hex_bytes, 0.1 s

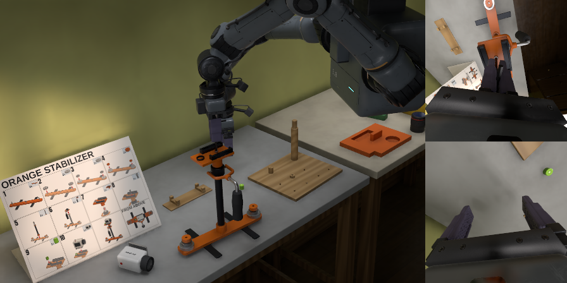R -9 945 1797, 0 100 0, 16 0 -99, 94. L -35 709 1414, 0 100 0, 20 0 -98, 8. Base. Camera 1049, -3 46 89, 100 6 0

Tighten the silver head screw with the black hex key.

8008008008008008000008008007F38008017BDFFF800800800
